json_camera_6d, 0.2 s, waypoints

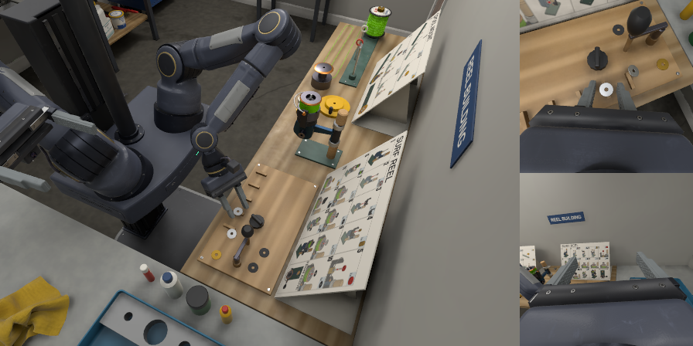R -304 -30 508, 95 28 -11, -29 77 -57, 110. L -62 101 908, 37 86 35, -78 49 -40, 38. Base. Camera 802, 2 -61 -79
{"right": {"position": [-0.304, -0.030, 0.508], "rotation": [0.079, -0.579, -0.811, -0.291, 0.765, -0.574], "gripper": 0.110}, "left": {"position": [-0.062, 0.101, 0.908], "rotation": [0.514, 0.127, -0.848, -0.776, 0.490, -0.397], "gripper": 0.038}, "base": [0.000, 0.000, 0.000]}

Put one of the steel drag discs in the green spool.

{"right": {"position": [-0.304, -0.030, 0.509], "rotation": [0.079, -0.580, -0.811, -0.291, 0.765, -0.575], "gripper": 0.110}, "left": {"position": [-0.062, 0.101, 0.908], "rotation": [0.514, 0.127, -0.848, -0.776, 0.490, -0.397], "gripper": 0.019}, "base": [0.000, 0.000, 0.000]}
